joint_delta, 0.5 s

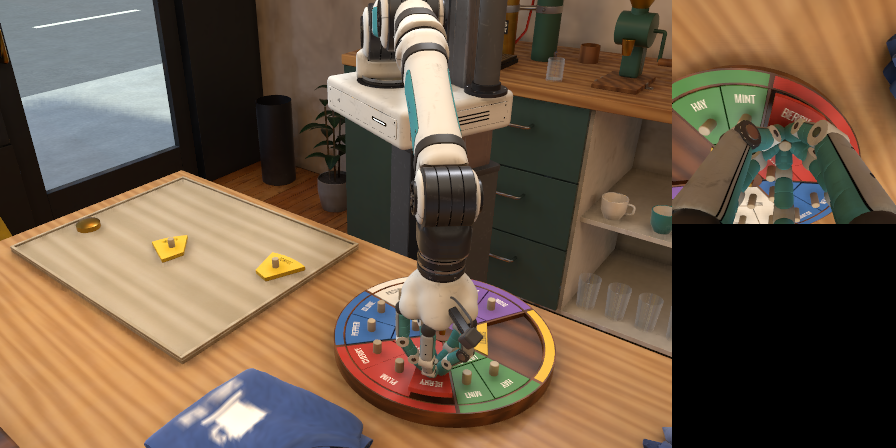R joints -63 69 46 0 66 132, 389 649 66, 0 -1 -100, 36 -93 1, 7, tips 0 -11 146, 11 -4 146, 7 10 147, -7 9 146, -10 -3 146. Torso joints 758. Base. Camera 803 1179 637, -40 -79 -47, -88 47 -3

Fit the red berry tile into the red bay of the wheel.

R499507500501488498493t500513493i484505489m489484488r511485489l517506489 B500500500
